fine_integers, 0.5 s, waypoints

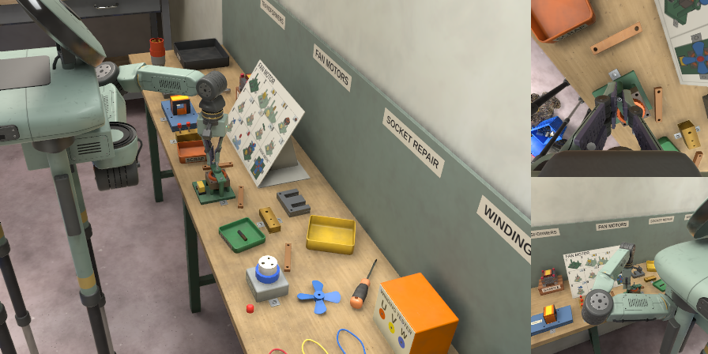R 526 115 92, 0 0 -100, 88 -47 0, 7. Base. Camera 186 -1276 1037, 28 76 -58, 95 -32 3
52591,11470,9207,26925,16149,21,701,0,0,0

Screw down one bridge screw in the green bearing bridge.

52774,10772,9207,31361,-1453,5,19,2,38,-4
